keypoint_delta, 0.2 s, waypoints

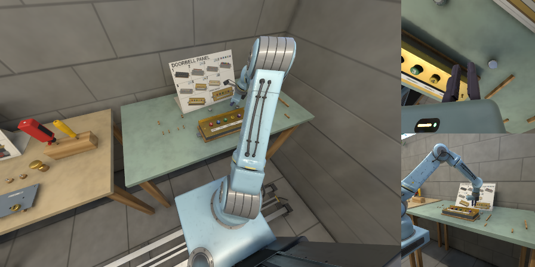R 195 529 652, -26 96 11, 38 -1 93, 14. Base. Camera 615, 0 79 61, 100 0 0

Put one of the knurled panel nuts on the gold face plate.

R505499519517503477499503482 B500500500
